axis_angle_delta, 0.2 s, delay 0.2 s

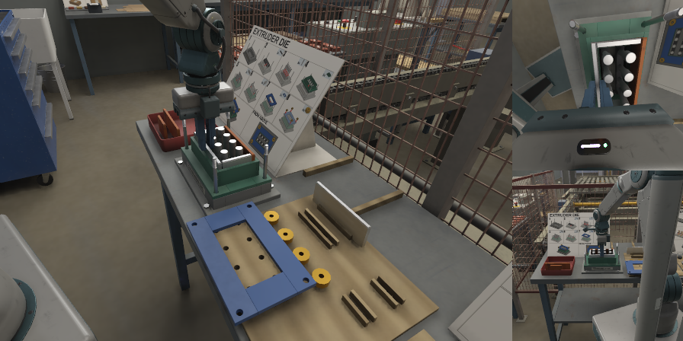R 515 35 99, -1 0 -100, 93 -37 -1, 8. Base. Camera 143 -404 427, 64 51 -57, 64 -76 3

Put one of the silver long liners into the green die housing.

position: 0.0 0.0 0.2; rotation: 0.55 -0.04 0.83 0.1; gripper: 2.3
base: 0.0 0.0 0.0
